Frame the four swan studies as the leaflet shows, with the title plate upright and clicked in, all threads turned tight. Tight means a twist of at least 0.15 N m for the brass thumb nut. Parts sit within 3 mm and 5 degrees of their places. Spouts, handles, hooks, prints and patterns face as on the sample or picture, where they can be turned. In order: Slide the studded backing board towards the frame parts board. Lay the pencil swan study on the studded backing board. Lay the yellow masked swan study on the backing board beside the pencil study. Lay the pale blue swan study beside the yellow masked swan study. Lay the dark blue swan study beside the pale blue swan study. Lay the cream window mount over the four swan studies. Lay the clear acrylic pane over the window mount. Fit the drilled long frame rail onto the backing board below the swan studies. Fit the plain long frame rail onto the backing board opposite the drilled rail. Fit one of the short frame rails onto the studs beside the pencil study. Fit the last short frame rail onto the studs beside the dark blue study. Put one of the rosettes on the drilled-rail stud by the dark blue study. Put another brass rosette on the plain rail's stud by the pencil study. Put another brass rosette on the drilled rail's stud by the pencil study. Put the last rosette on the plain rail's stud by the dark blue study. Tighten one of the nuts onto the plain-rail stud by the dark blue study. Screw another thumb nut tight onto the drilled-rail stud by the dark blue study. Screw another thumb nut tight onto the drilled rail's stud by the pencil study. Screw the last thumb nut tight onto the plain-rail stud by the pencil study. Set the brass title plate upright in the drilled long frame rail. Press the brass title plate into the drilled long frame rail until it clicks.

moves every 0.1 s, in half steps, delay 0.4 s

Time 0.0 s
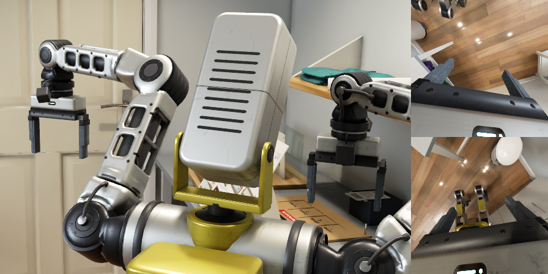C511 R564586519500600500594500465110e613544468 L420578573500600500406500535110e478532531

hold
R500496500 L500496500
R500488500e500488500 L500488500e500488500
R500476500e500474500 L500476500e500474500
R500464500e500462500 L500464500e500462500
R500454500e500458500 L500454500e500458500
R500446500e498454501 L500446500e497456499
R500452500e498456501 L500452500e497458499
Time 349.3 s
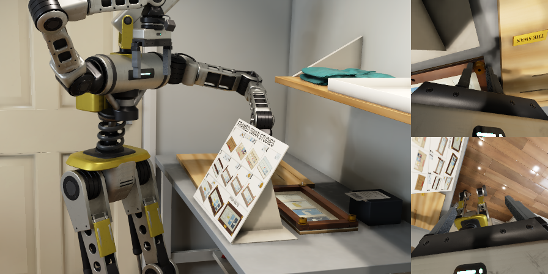C511 R463544675500600500437500422110e399502645 L550641741500600500514500599031e543563810

L500500500500394500500e500500502
L500500500500396500500
L500500500500396500500
L500500500500394500500
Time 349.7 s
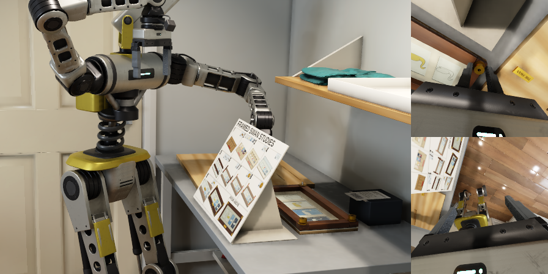C511 R463544675500600500437500422110e399502645 L550641741500600500440500580031e543565810

L500500500500394500500
L500502500500396500500
L500500500500396500500
L500500500500394500500
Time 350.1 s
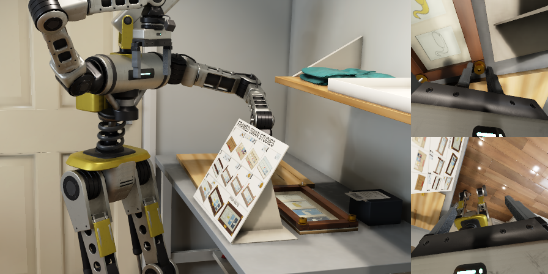C511 R463544675500600500437500422110e399502645 L550641741500600500401500514031e542566810

L500500500500394500500e500500502
L500502500500396500500
L500500500500396500500
L500500500500394500500
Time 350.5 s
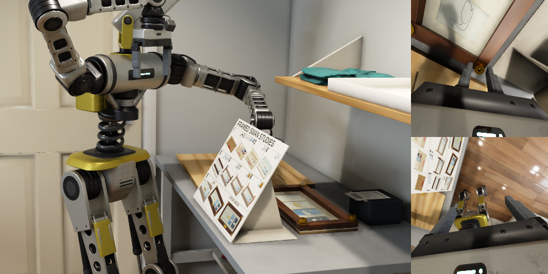C511 R463544675500600500437500422110e399502645 L550641741500600500420500440031e542568811

L500500500500394500500
L500502500500402500500
L500500500500438500500
hold
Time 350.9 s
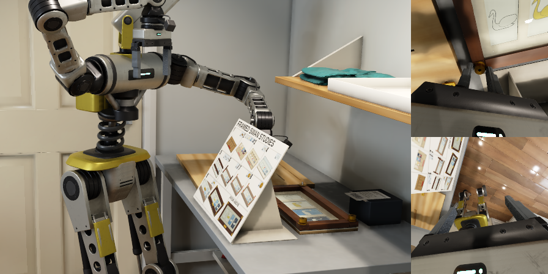C511 R463544675500600500437500422110e399502645 L550641741500600500486500401031e541569811

hold
hold
L500500500500544500481
L500500500500588500500
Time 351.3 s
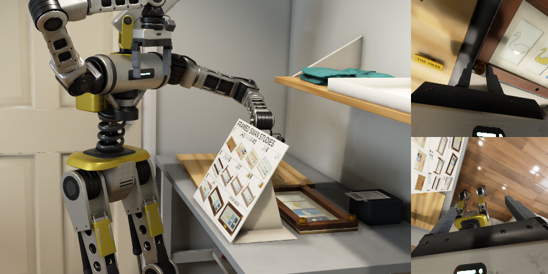C511 R463544675500600500437500422110e399502645 L550641741500600500542500409031e541571811

L500500500500604500500
L500500500500604500500e505486497
L500500500500604500500
L500500500500606500500
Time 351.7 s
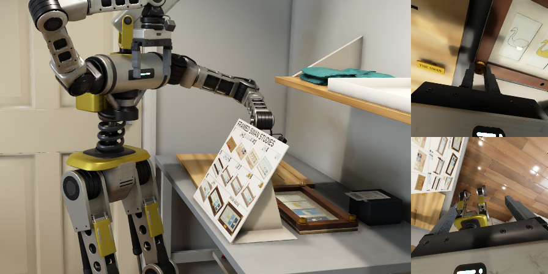C511 R463544675500600500437500422110e399502645 L550641741500600500521500402022e541571811

L500500500500606500500
L500500500500606500500
L500500500500604500500
L500500500500604500500
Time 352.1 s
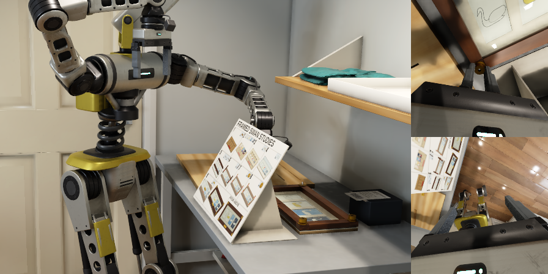C511 R463544675500600500437500422110e399502645 L550641741500600500446500416021e542569811

L500500500498606500500
L500500500498606500500e504486499
L498500500500606500500
L498500500500606498500
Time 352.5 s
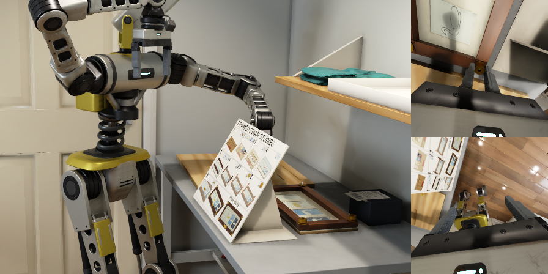C511 R463544675500600500437500422110e399502645 L550641741500600500402500478021e542568810

L498500500500604498500
L498500500500604500500
L498500500500606500500
L498500500500606500500
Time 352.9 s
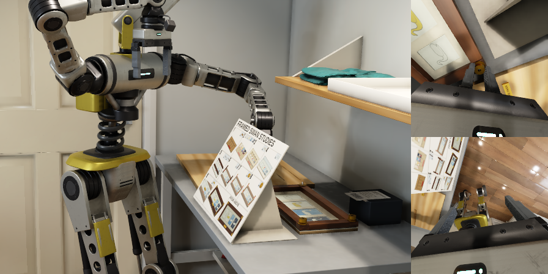C511 R463544675500600500437500422110e399502645 L550641741500600500416500554021e543565810

L498500500500606500500
L498500500500606500500
L498500500500606500500
L498500500500604500500e503490494
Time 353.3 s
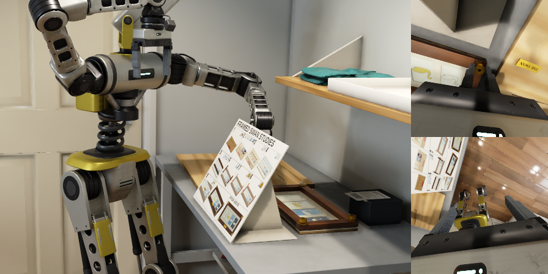C511 R463544675500600500437500422110e399502645 L551641741500600500478500598021e543565810

L498500500500604500500
L498500500500598500500
L498500500500562500500
L498500500500516500510
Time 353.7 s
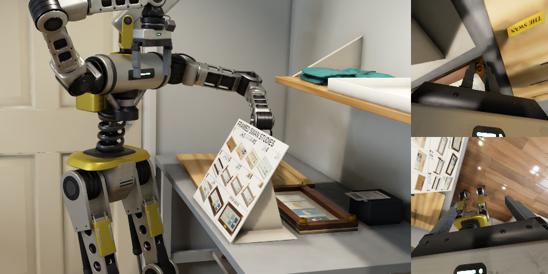C511 R463544675500600500437500422110e399502645 L550641741500600500554500584021e543564810

L500500500500460500500
L500500500500416500500
L502500500500398500500
L500500502500396500500
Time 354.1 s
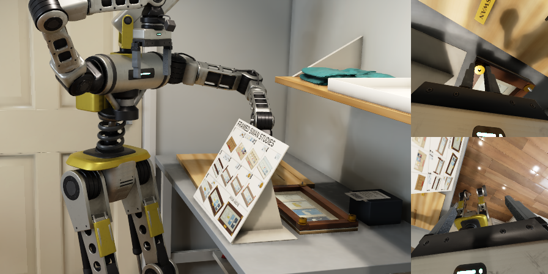C511 R463544675500600500437500422110e399502645 L550641741500600500590500543021e544562809

L500500500500394500500e500502500
L500500500500394500500
L500500500500396500500
L500500500500396500500
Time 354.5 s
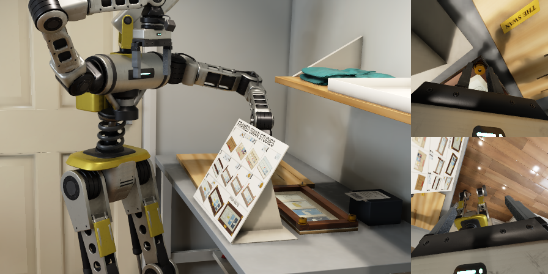C511 R463544675500600500437500422110e399502645 L550641741500600500551500586031e543563809

L500500500500394502500
L500500500500394500500
L500500500500396500500e500500502
L500500500500396500500
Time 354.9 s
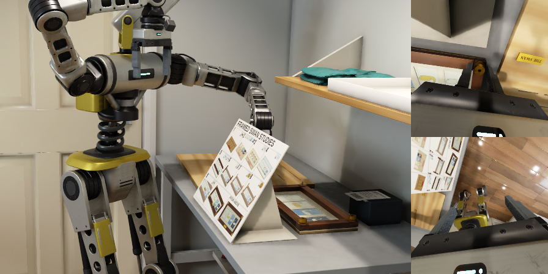C511 R463544675500600500437500422110e399502645 L550641741500600500475500597031e543564810

L502500500500394500500
L500500500500394500500
L500500500500396500500
L500500500500396500500
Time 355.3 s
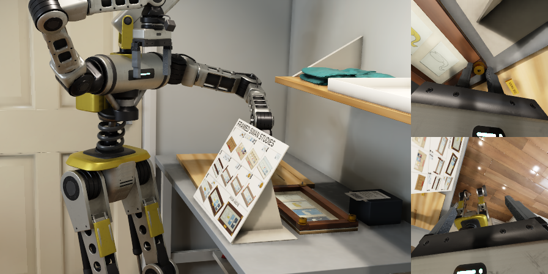C511 R463544675500600500437500422110e399502645 L550641741500600500414500551031e543566810

L500500500500394500500
L500500500500394500500
L500500500500396500500e500500500
L500500500500396500500
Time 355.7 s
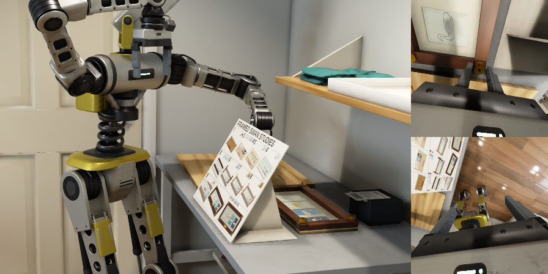C511 R463544675500600500437500422110e399502645 L550641741500600500403500475031e542567810

L500500500500394500500
L498502500500394500500
L500500500500396500500
L500500500500402500500
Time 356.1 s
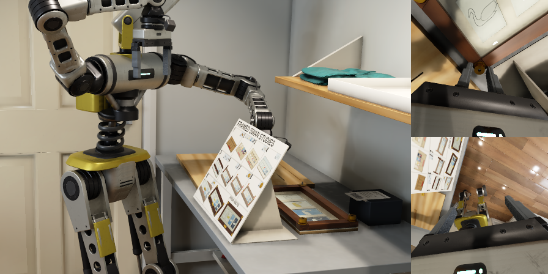C511 R463544675500600500437500422110e399502645 L550641741500600500449500414031e542569811

L500500500500438500500
L500500500500478500500
hold
hold
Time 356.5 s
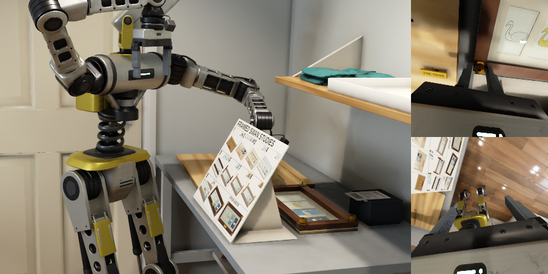C511 R463544675500600500437500422110e399502645 L550641741500600500524500403031e541570811

L500500500500544500480
L500500500500588500500
L500500500500604500500
L500500500500604500500e505486497
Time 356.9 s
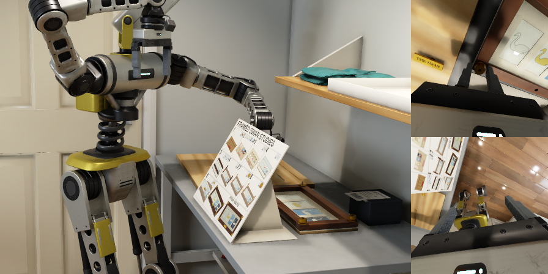C511 R463544675500600500437500422110e399502645 L550641741500600500542500409031e541571811

L500500500500604500500
L500500500500606500500
L500500500500606500500
L500500500500606500500
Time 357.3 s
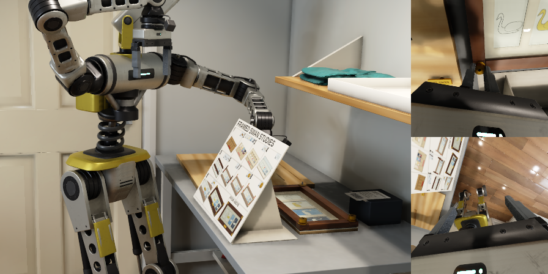C511 R463544675500600500437500422110e399502645 L550641741500600500483500402020e541570811

L500500500500606498500
L500500500500604498500
L500500498500604500500
L500500498500606500500
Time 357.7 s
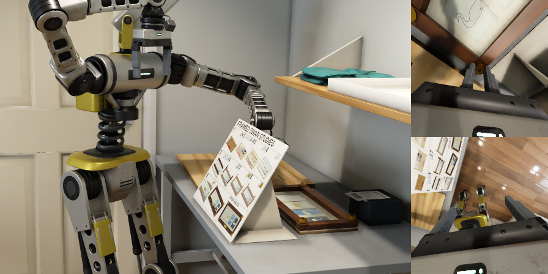C511 R463544675500600500437500422110e399502645 L550641741499600500418500443020e542568811

L500500500500606500500e505486495
L498500500500606500500
L498500500500606500500
L498500500500604500500
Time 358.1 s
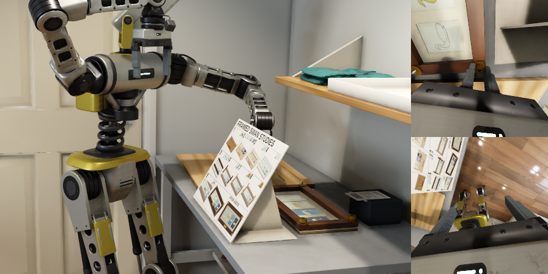C511 R463544675500600500437500422110e399502645 L550641741500600500401500517020e542567810

L498500500500604500500
L498500500500606500500
L498500500500606500500
L498500500500606500500
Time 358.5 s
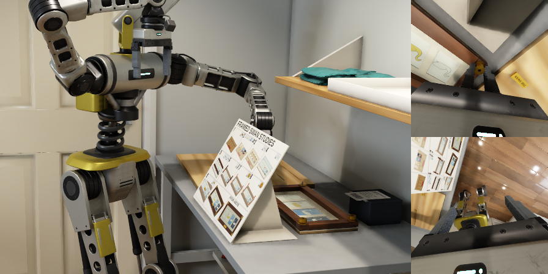C511 R463544675500600500437500422110e399502645 L551641741500600500443500582020e543565810

L498500500500606500500
L498500500500604500500e503490496
L498500500500604500500
L498500500500598500500
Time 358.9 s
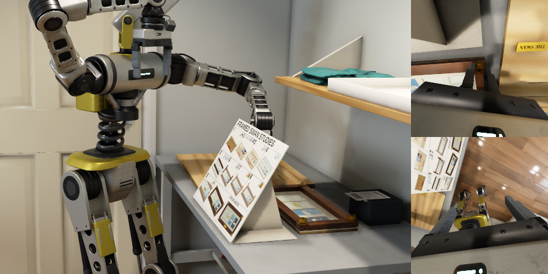C511 R463544675500600500437500422110e399502645 L551641741500600500517500598020e543564809

L498500500500562500500
L498500500500516500511
L500500500500460500500
L500500500500418500500
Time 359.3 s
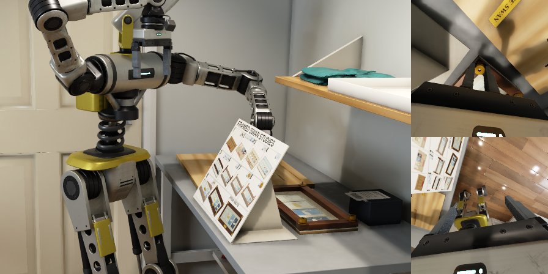C511 R463544675500600500437500422110e399502645 L550641741500600500581500558020e544562809

L502500502500398500500
L500500502500394500500
L500500500500394500500e500500502
L500500500500396500500
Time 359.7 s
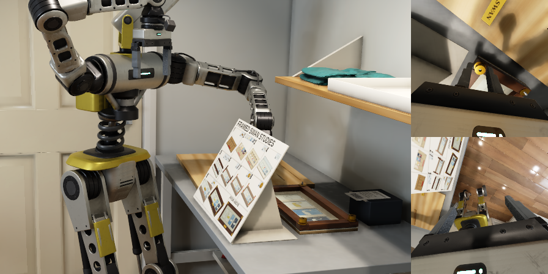C511 R463544675500600500437500422110e399502645 L550641741500600500580500561031e544562809

L502500500500396500500
L500500500500394500500
L500500500500394500500
L500500500500396500500
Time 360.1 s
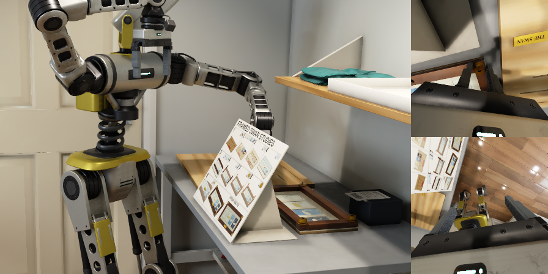C511 R463544675500600500437500422110e399502645 L550641741500600500514500599031e543564809

L500500500500396500500
L500500500500394500500
L500500500500394500500e500502500
L500500500500394500500
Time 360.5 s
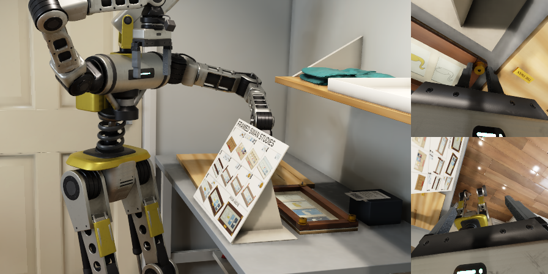C511 R463544675500600500437500422110e399502645 L550641741500600500440500580031e543565810

L500500500500396500500
L500500500500396500500
L500500500500394500500
L500500500500394500500
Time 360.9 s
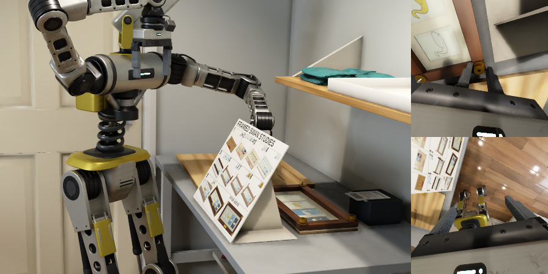C511 R463544675500600500437500422110e399502645 L550641741500600500401500514031e542567810

L500500500500396500500
L500500500500396500500e500500500
L500500500500394500500
L500500500500394500500
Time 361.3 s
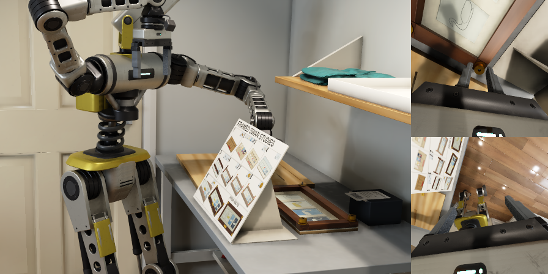C511 R463544675500600500437500422110e399502645 L550641741500600500420500439031e542568811

L500502500500396500500
L500500500500402500500
L500500500500438500500
L500500500500478500500
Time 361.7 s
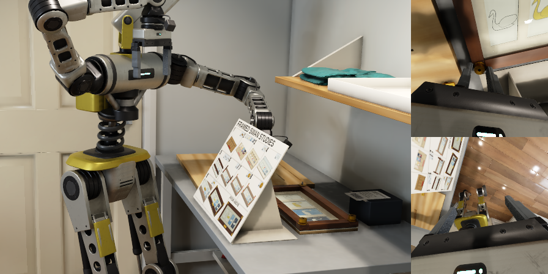C511 R463544675500600500437500422110e399502645 L550641741500600500487500401031e541569811

hold
hold
L500500500500544500480
L500500500500588500500
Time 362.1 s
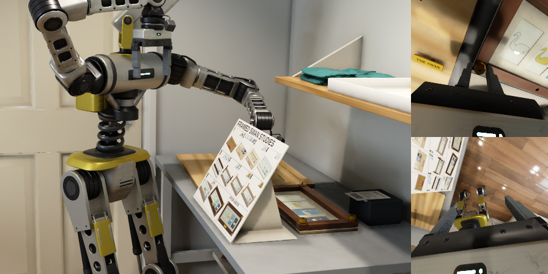C511 R463544675500600500437500422110e399502645 L550641741500600500542500409031e541571811

L500500500500604500500
L500500500500604500500
L500500500500604500500e505486497
L500500500500606500500
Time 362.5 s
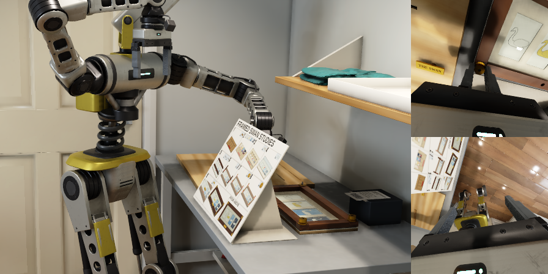C511 R463544675500600500437500422110e399502645 L550641741500600500521500402021e541571811

L500500500500606500500
L500500500500606500500
L500500500500606498500
L500500500500604498500
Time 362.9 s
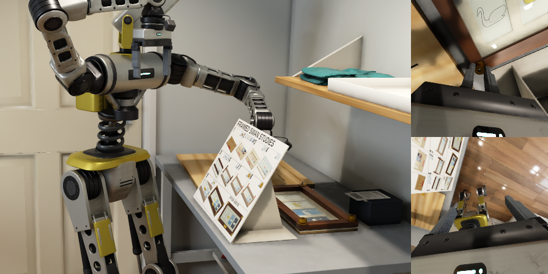C511 R463544675500600500437500422110e399502645 L550641741500600500446500416021e541569811

L500500500500604500500
L500500500500606500500
L500500500500606500500
L500500500500606500500e505488497
